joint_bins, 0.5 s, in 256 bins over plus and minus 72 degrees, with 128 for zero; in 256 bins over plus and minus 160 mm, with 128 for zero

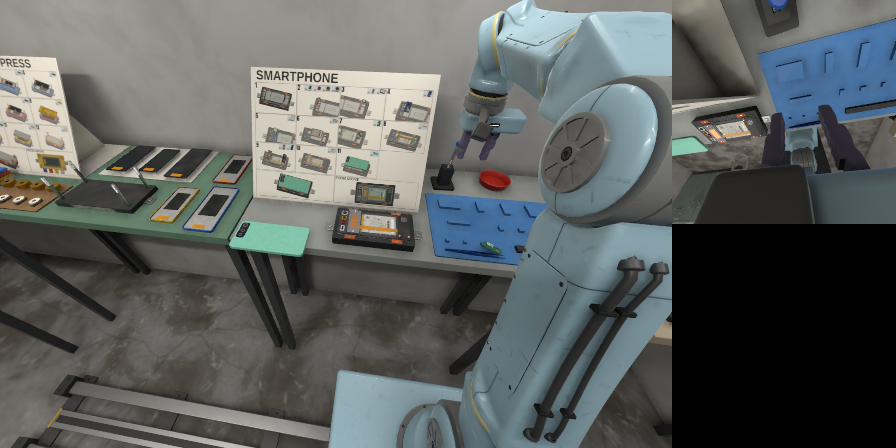R joints -1 15 -2 79 -32 103 -33, 531 -6 151, 0 -1 -100, 0 -100 1, 35. Torso joints 258. Base. Head 8 46. Camera 20 196 427, 69 10 -72, 14 -99 0

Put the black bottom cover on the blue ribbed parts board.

118 108 134 171 140 96 157 116 128 128 128 128 128 128
